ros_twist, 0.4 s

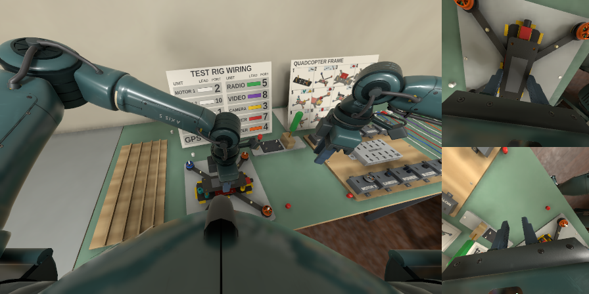R 375 -284 145, 0 0 -100, -94 35 0, 28. L 342 -10 60, 1 0 -100, -98 -19 -1, 51. Base. Head 0 48. Camera 108 0 475, 67 0 -74, 0 -100 0

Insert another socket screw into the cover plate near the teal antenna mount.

right_twist: {linear: {x: 0.160, y: 0.111, z: -0.090}, angular: {x: 0.00, y: 0.00, z: 0.53}}
right_gripper: {position: 0.016}
left_twist: {linear: {x: 0.000, y: 0.012, z: 0.036}, angular: {x: 0.00, y: 0.00, z: 0.03}}
left_gripper: {position: 0.062}
cmd_vel: {linear: {x: 0.000, y: 0.000}, angular: {z: 0.000}}
head: {pan: 0.00, tilt: 0.00}
